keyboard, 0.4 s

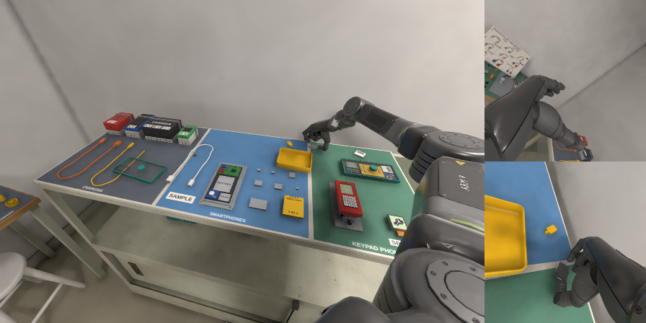R 292 464 675, -1 100 2, -61 -2 79, 24, tips 16 20 106, 16 73 108, 7 44 74, -10 40 66, -22 39 59. L -565 93 59, 9 1 100, 100 5 -9, 96, tips 15 12 123, 21 -106 124, 4 -106 125, -13 -107 122, -28 -104 102. Base. Head -32 39. Camera 469, 0 63 78, 100 0 0

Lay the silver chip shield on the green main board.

R> f6
